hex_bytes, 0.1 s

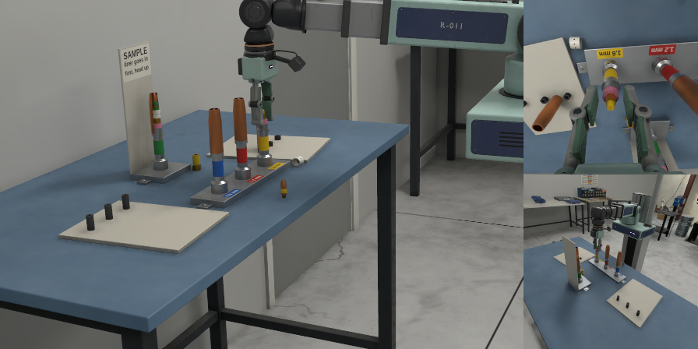R -18 422 1807, 0 100 0, -48 0 -87, 33. Camera 1388, -1 29 96, 100 5 0

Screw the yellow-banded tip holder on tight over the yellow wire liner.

8008007DA800800800A82
